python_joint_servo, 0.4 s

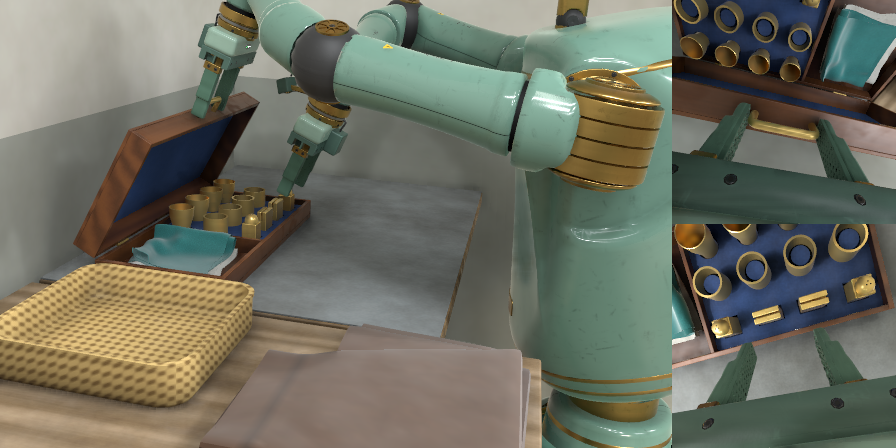R joints 122 35 -106 121 -133 95 -112, 515 -130 98, 38 -5 -92, -14 -99 0, 60. L joints 112 -9 -69 53 108 -122 -84, 636 -71 223, 35 -3 -94, 7 100 -1, 67. Torso joints 199. Base. Camera 257 1075 411, 14 -94 -29, -98 -17 5
right.servo_j([2.127, 0.608, -1.849, 2.116, -2.317, 1.653, -1.959])
right.gripper.move(0.060)
left.servo_j([1.952, -0.164, -1.199, 0.927, 1.882, -2.125, -1.462])
left.gripper.move(0.067)
torso.move(0.199)
base.move(0.000, 0.000, 0.000)

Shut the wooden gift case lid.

right.servo_j([2.216, 0.783, -1.800, 2.186, -2.119, 1.777, -1.996])
right.gripper.move(0.078)
left.servo_j([1.951, -0.166, -1.198, 0.923, 1.880, -2.123, -1.466])
left.gripper.move(0.061)
